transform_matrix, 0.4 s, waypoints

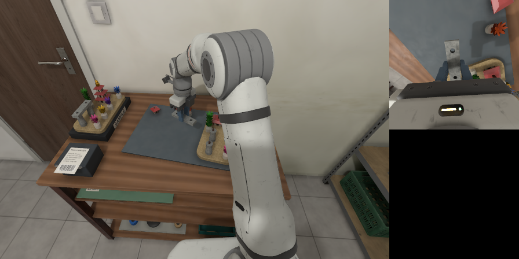R 612 165 123, 1 0 -100, 79 -61 0, 28. Camera 5 146 651, 71 -3 -71, -5 -100 0
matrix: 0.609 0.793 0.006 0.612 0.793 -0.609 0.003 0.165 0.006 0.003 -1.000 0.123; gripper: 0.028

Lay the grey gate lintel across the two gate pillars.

matrix: 0.892 0.452 0.004 0.580 0.452 -0.892 0.004 0.125 0.006 -0.002 -1.000 0.147; gripper: 0.000
